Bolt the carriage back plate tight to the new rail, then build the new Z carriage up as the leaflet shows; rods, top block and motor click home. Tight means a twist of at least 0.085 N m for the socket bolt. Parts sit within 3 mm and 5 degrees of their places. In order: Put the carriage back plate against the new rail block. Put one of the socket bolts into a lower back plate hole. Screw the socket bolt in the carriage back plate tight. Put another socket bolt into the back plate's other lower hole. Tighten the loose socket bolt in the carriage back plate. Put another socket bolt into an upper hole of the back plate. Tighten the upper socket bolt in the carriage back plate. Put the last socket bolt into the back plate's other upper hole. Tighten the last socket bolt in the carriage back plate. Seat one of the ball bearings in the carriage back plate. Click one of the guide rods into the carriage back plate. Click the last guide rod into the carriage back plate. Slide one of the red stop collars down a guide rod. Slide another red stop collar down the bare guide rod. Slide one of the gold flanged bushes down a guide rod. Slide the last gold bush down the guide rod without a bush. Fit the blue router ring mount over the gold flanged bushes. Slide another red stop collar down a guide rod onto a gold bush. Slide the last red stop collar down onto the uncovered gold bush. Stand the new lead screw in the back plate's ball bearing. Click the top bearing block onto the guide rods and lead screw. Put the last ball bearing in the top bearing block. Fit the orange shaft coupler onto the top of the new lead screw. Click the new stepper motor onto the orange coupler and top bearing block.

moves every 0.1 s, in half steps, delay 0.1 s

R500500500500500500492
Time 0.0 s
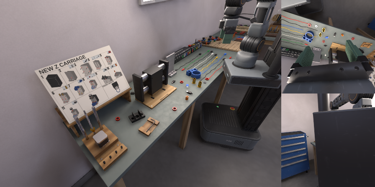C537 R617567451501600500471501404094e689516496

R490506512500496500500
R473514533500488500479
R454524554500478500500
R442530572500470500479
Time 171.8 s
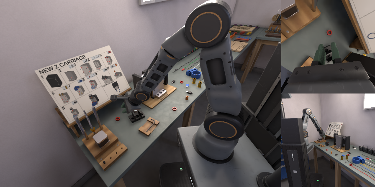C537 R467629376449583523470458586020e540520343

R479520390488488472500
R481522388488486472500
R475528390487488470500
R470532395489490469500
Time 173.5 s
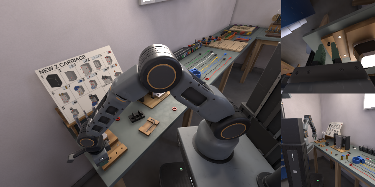C537 R448648323500600500445500583020e509539327

R499522504
R499528504
R499526504
R498516502
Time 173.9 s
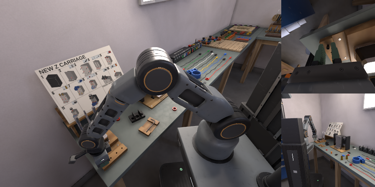C537 R448652324500600500445500583017e508541327

hold
hold
R500498500500500500483
hold
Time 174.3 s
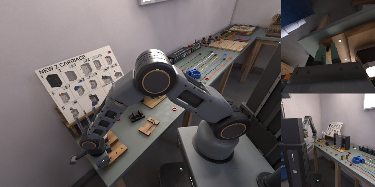C537 R448654324500600500445500583013e506543327

hold
R500500500
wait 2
R498474500498500502500
R497448505499502504500
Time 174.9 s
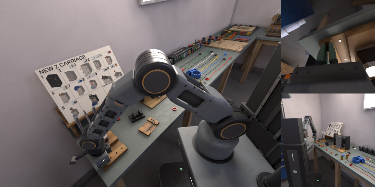C537 R448652324500600500445500583009e507541327

R500428524499506508500
R501422544500508512500
R498428563503504522500
R493440576508498529500
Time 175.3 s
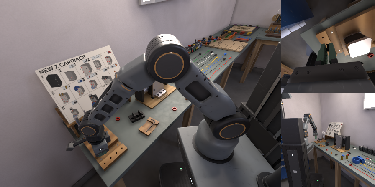C537 R447638330492600500448496586009e514534330

R499452587511494535500
R509458596514494536500
R521466600517494534500
R528470603521494531500
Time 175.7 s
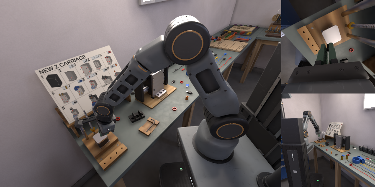C537 R448628349467594507449476582009e526526336

R532474602523494531500
R536474602523496531500
R538474601525496529500
R542472601527496528500
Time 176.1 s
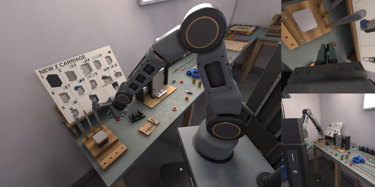C537 R456622373445580522455449573009e539521341

R548468600526498526500
R551464597528500526500
R553464595530502524500
R557462593532504523500
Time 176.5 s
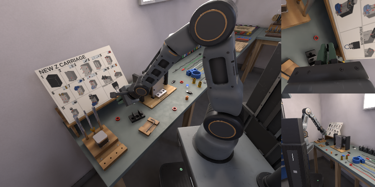C537 R465616391432565534464430562009e545519343

R562460588532506521500
R565458583534508521500
R571458580533508519500
R575458580533510517500
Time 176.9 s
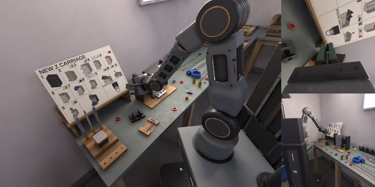C537 R481606411424541551480411541009e552518347

R580462575533512515500
R586466570534514513500
R591476565532514509500
R595490562529514508500
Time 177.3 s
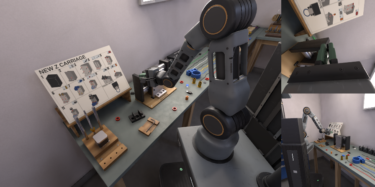C537 R497600424426522563491403522009e555518350

R593514553525514506500
R588540543521512505500
R567566530515506506500
R545582519511500506500
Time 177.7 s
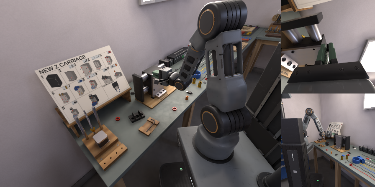C537 R517606435431506572497400505009e558525367

R516572514507498505500
R495550509505496505500
R488524504505496503500
hold
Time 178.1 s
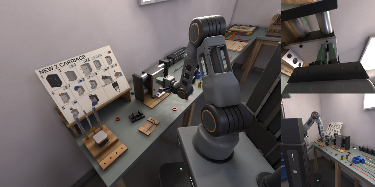C537 R518618437429500571500400500009e557535382

hold
hold
hold
R496498501498500498500
R492496501
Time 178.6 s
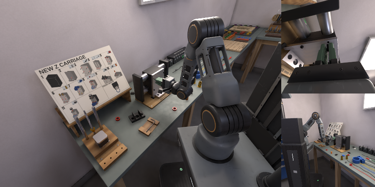C537 R518618437429500570500400500009e557535382

R488494502
R489496506
R491498507498500500500
R493500509
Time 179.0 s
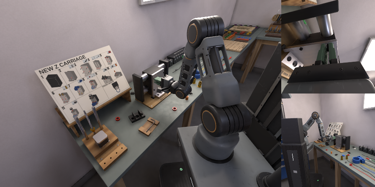C537 R516617437429501570500400501009e556534381

R493500509
R491500507
R491500507
R491500507
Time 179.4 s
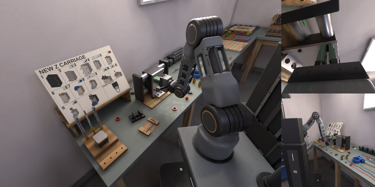C537 R515617439429502570500400502009e555534381

R491502509
R493502509
hold
hold
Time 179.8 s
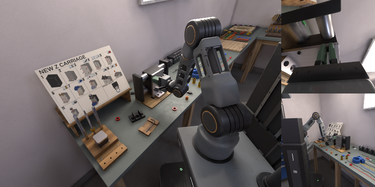C537 R513617440429502570500400502008e554535382

R497500505491500509500
R496500503477500524500
R496500503456500543500
R496500503440500560500
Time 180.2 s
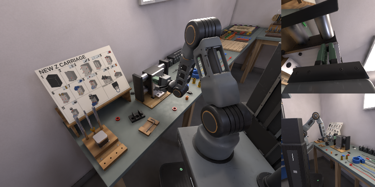C537 R513617440429501570511401513008e554535382

R496500503431500567500
R496500503429500567500
R496500503428500570500
R496502503431502565510
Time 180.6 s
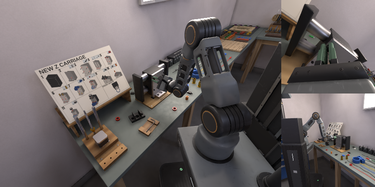C537 R513617440429501570552435554008e554535382

R498502500452500546506
R498502500480500517500
R498502498523500476500
R500498498562500440500
